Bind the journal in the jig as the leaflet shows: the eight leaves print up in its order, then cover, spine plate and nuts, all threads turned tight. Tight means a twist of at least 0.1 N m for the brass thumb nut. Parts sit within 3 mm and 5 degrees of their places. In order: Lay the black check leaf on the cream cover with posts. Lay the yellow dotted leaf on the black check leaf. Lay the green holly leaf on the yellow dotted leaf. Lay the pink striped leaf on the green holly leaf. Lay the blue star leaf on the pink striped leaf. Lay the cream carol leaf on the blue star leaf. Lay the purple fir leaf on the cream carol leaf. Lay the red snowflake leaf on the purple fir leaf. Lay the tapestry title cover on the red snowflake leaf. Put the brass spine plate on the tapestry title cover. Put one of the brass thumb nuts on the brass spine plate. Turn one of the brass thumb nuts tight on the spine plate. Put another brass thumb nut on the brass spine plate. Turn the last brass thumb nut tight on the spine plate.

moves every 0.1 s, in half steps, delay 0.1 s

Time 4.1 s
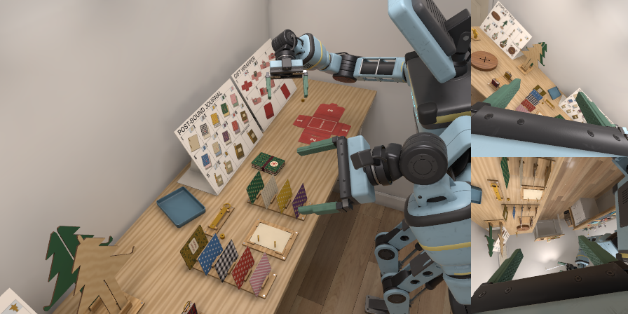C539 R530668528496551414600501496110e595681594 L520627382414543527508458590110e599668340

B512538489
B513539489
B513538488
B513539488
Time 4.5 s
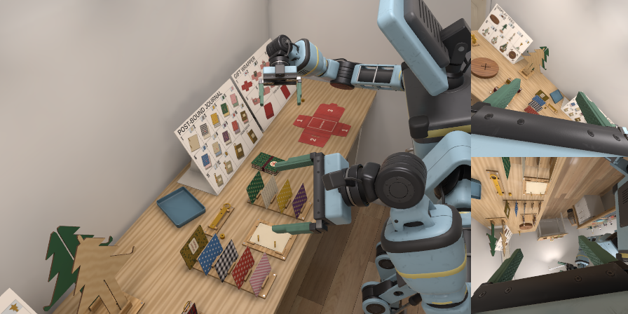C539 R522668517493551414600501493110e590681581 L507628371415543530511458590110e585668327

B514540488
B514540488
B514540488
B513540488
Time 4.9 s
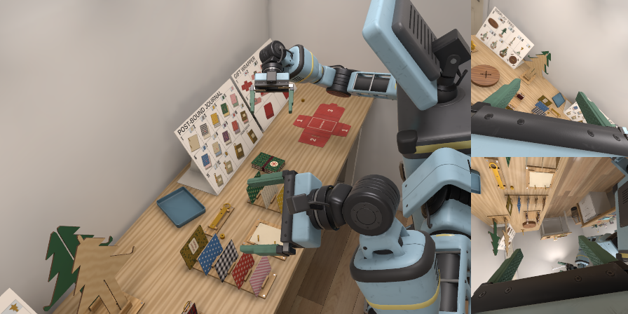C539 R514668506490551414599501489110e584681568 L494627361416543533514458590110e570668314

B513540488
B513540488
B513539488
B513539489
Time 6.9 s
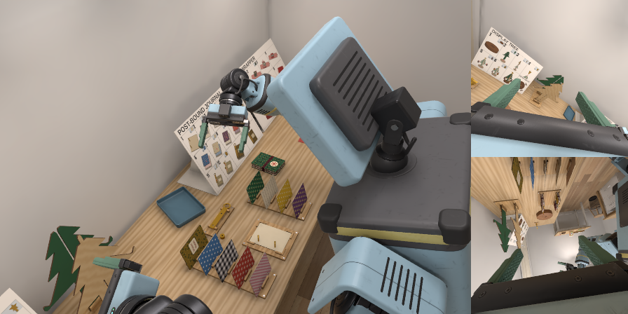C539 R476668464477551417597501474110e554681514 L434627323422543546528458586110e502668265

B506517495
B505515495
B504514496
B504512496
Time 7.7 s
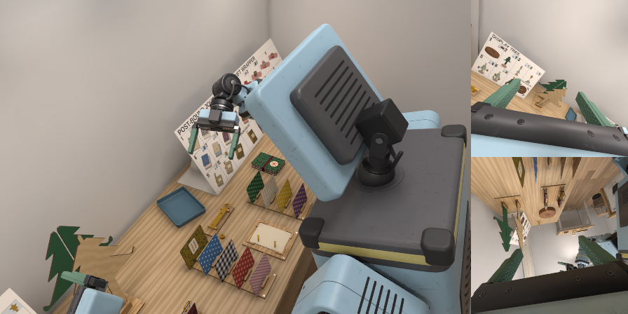C539 R469668458476551417596500472110e549681507 L425627318423543547529458586110e491668259

hold
hold
hold
hold
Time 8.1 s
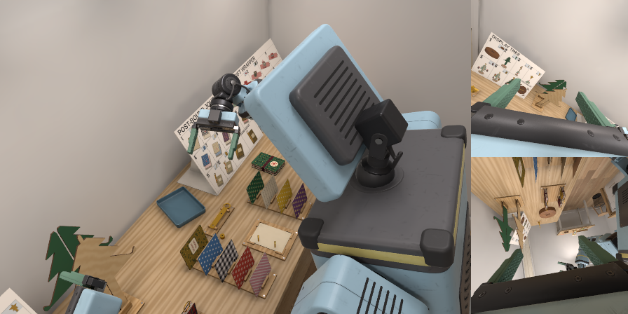C539 R470668458475551417596501472110e549681506 L425627318423543547530458586110e491668259

hold
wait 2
R501496498498500501500
R500492494493500502500
R498486491489500501500e502500501
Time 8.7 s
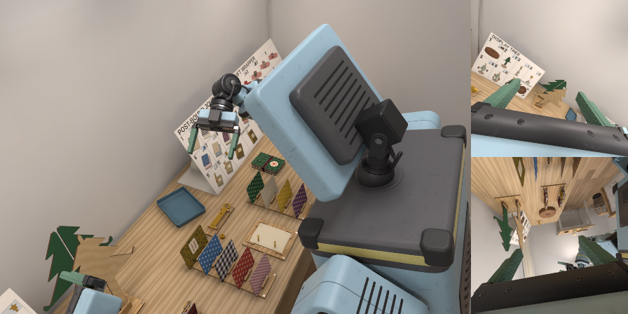C539 R470668458475549417596501472110e549681506 L425627318423543547530458586110e491668259

R497478487487500503500e503498503
R498470485482502503500e505500504
R499466483476502504500e507504504
R499458483472502505500e507504504
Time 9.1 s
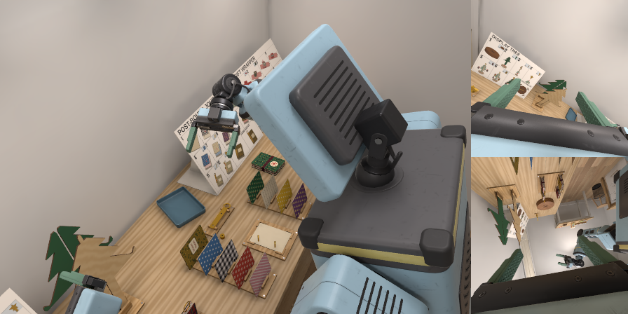C539 R469662455474539412596499471110e550681507 L424627318423543548530458586110e491668259

R499454483468502503500e508506502
R499444483464504502500e510506503
R499438487460504501500e512506503
R497436495456506500500e511508505
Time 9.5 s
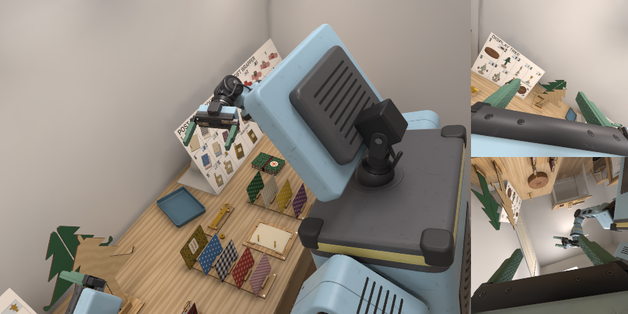C539 R469651451471515405595494470110e552682508 L425627318423543547530458586110e491668259

R495430503452508499500e511508505
R493426510449508496500e511508505
R490426520448510492500e513508504
R486432529446510487500e513510504
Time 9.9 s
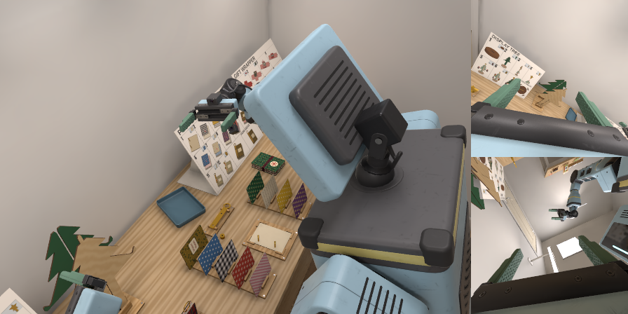C539 R468635452465481408593481469110e554684509 L425627318423543547530458586110e491668259

R482434541442512484500e515508504
R477446552441512479500e517510507
R471454558441512475500e515510506
R465472565440512469500e515512504
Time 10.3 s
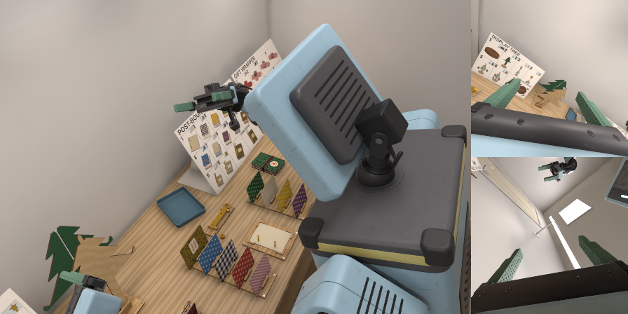C539 R463622462453451427586456475110e558685510 L424628318423543547530458586110e491669259

R462486570441512465500e517508505
R457506571442512461500e517508505
R453528570444510455500e515510504
R454546562447508452500e517508505
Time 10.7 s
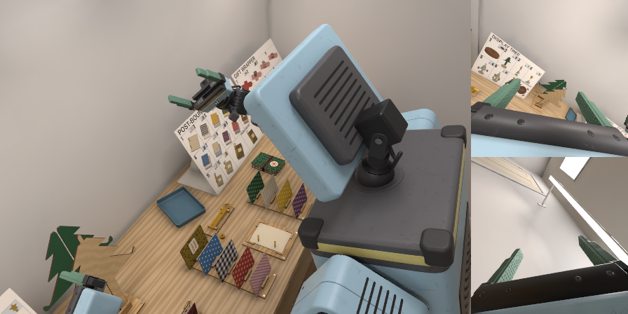C539 R454621477432441456567426495110e561687511 L425627318423543547530458586110e491668259

R456566554450506447500
R461582543452504443500
R467598530453502439500e514510502
R475612514453498437500e514510502
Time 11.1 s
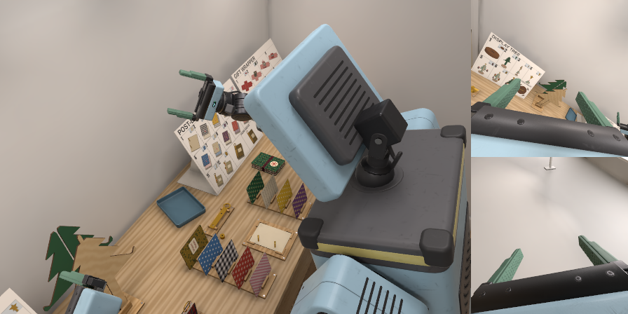C539 R445636488410462479533409526110e565688512 L425627318423543547530458586110e491668259

R486622498456494434500e512508501
R498626485459492432500e510506501
R512624472462490435500e510506501
R525622461466488436500e510506501
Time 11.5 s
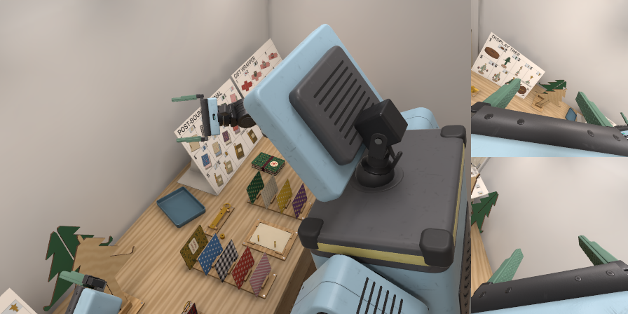C539 R443663487402503480486418556110e568690512 L425627318423543547530458586110e491668259

R539614451470486438500e508504500
R552602446472484438500e508504502
R561590444475482441500e506504502
R568582444478482444500e506504500
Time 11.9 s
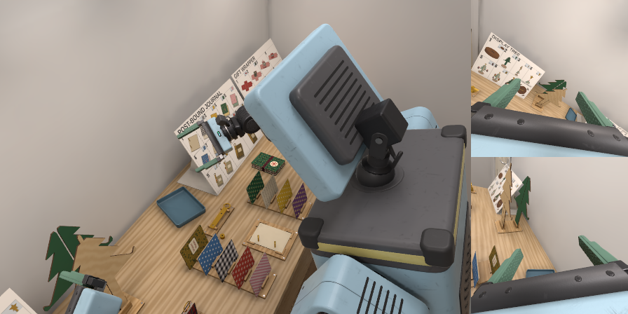C539 R452687476416540465447449568110e570692513 L424628318423543547529458586110e491669259

R571566447481480449500e506502500
R575556448482480451500e506504500
R576546453485480456500
R571534460488480461500
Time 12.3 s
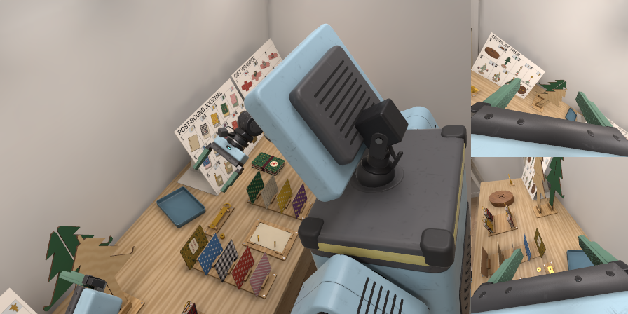C539 R468702464442561447424484563110e572692513 L424627318423543547530458586110e491668259

R568526465489482466500
R562518470490484470500
R555514476492484475500
R545510481493486479500
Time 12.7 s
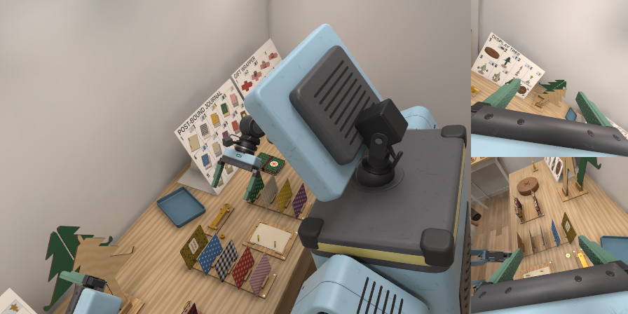C539 R483707457466568435416508553110e573693513 L425627318423543548530458586110e491668259

R537506487495490482500
R527504491497492487500
R517502492498494493500
R507502496
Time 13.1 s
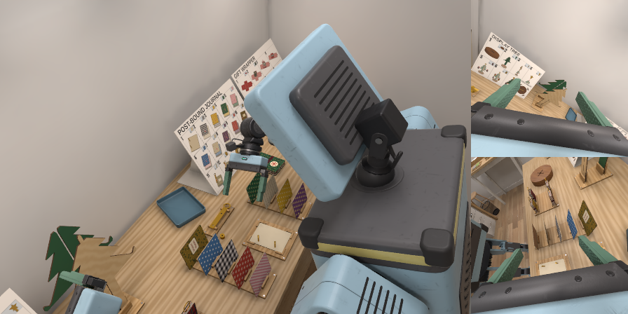C539 R490708454479569431414520546110e573693513 L425627318423543547530458586110e491668259

hold
hold
R496510499501500498460 L519528536495516503500
R493520496501500498460 L538556571491532504500
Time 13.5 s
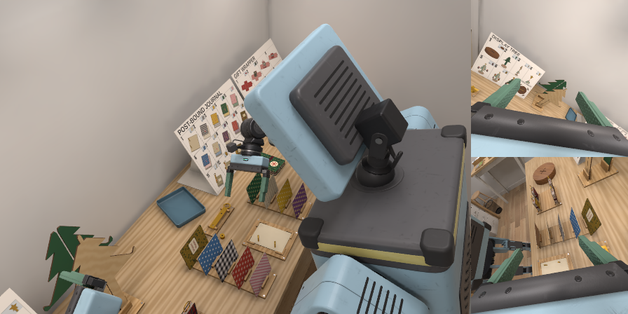C539 R491709454480569431413521546110e573693513 L425628319423543548531458586110e491671259

R491524495500500500460 L545568583488538505500
R491522495499500502460 L548566582488540505500
R493522496500500500460 L548566582488540505500
R493522496500500500463 L550568582488538505500
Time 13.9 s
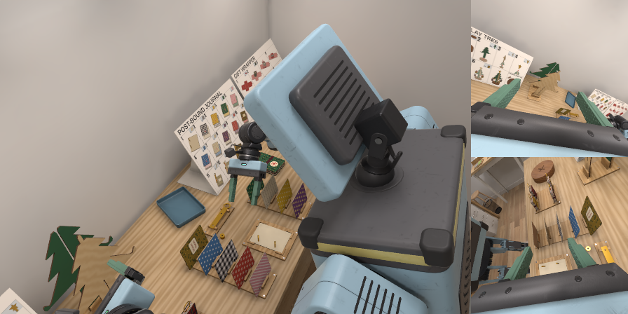C539 R489714453480569430413521546056e572695511 L435643337438545565556467576110e489682264

R491522495 L548566580490538506500
R491524495 L548568580491538504500
R491522495 L548568580489538503500
R493520494 L549566578488538505500
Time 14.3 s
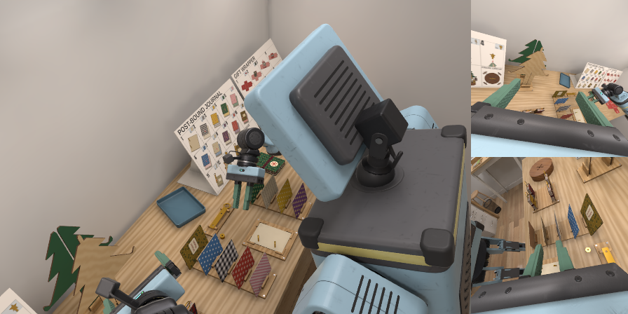C539 R487719452480569430413521546026e571698510 L446657355457549576577475559110e488688267

R493522494 L549566576490538506500
R493522496 L550568574490538506500
R493520496 L548568574490538506500
R493520496 L550568574492536506500e476532543
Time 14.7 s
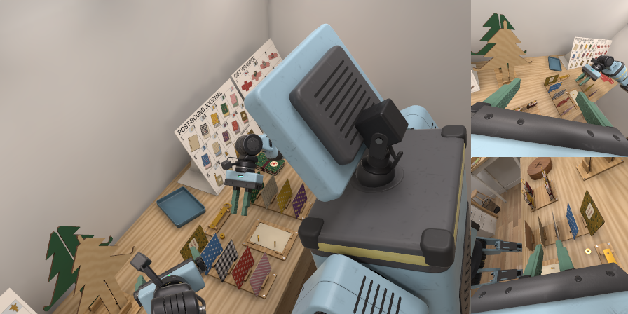C539 R486723451480569430413521546026e570700508 L457672372477554581592483536110e485691271

R493520496 L550570574492536506500
R493518494 L550570572490536506500
R493516494 L551568570490534507500
R493518494 L553568569492534508500
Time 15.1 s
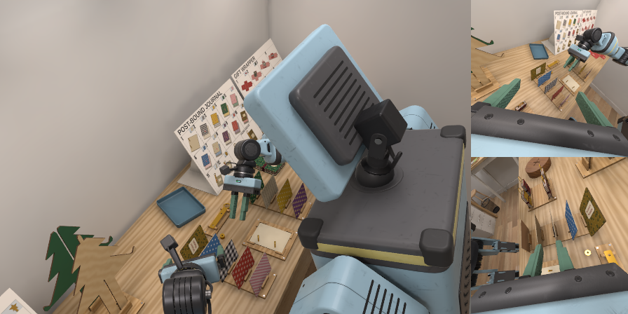C539 R484728450480569430413521546026e569702507 L468687388497559581599490511110e479700284

R493518494 L553568569492534506500
R495516495 L550568566492532506500
R495516495 L551568564492530506500
R495514495 L550566560494528507500
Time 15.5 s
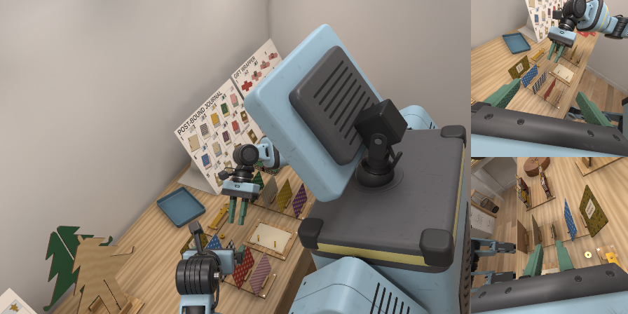C539 R483731448480569430413521546026e568703506 L479702404514564576599495486110e477709299

R496512493 L547566557494528507500
R496510493 L543564554494526507500
R498510493 L540564551494524507500
R498508493 L537560546495520505500
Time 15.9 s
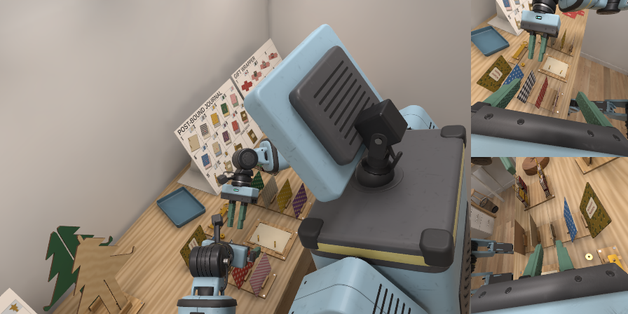C539 R482734447480569431413521546026e567705504 L490716416526568568594498466110e478715312

R498506493 L531558538497516503500
R498508491 L523556529497514503500
R498508491 L514550518
R498506493 L507542510
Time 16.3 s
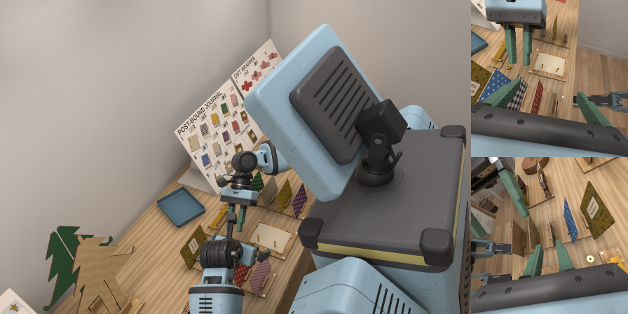C539 R481736445480569431413521546026e567705503 L496729424532571563589500455110e480719318

R499504496 L503526503
hold
L500500500
hold
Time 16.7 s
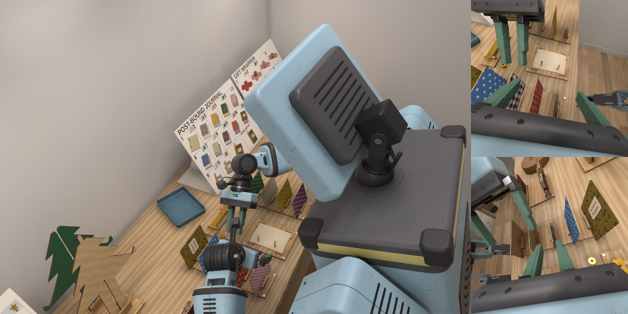C539 R481736444480569431414521546026e567706503 L497733425532571563589500455110e482720318

R499504498
R493520488502498501500 L499494502
R486536475 L499488504
R488538470502500501500 L498486506
R491530473 L499490504
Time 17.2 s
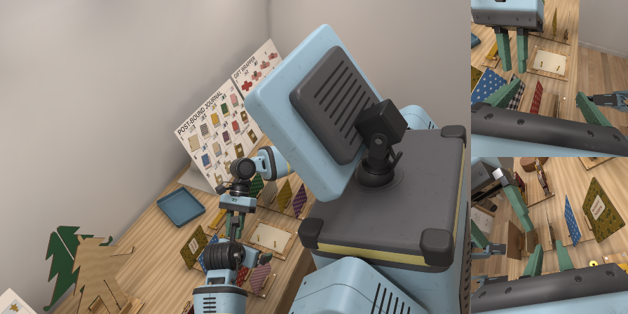C539 R479742441481570431413520545026e564709500 L496732426532571563589500455110e481720319

R495518482 L499494502
R496510491
hold
hold
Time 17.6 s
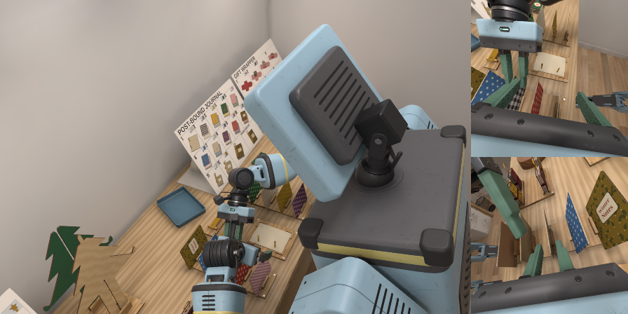C539 R478745437480570431413520545026e563710498 L496730426532571563589500455110e481720319

R500500500500500500474
hold
hold
hold
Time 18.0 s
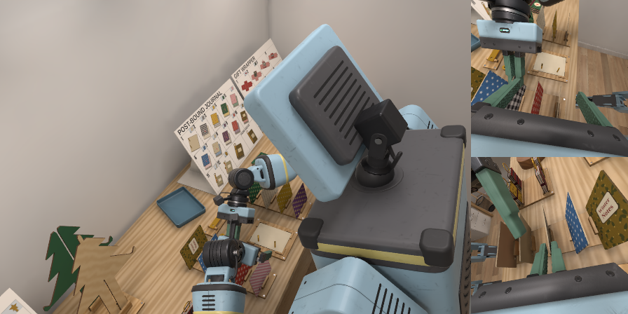C539 R478745437480570431413520545002e563710498 L496731426532571563589500455110e481720319

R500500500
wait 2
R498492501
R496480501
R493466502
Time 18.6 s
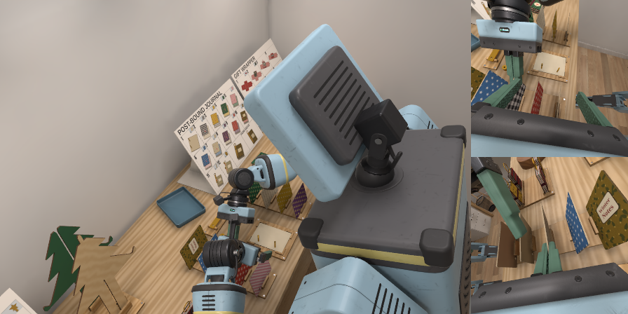C539 R478744437481570431413520545001e562709498 L496731426532571563589500455110e481720319

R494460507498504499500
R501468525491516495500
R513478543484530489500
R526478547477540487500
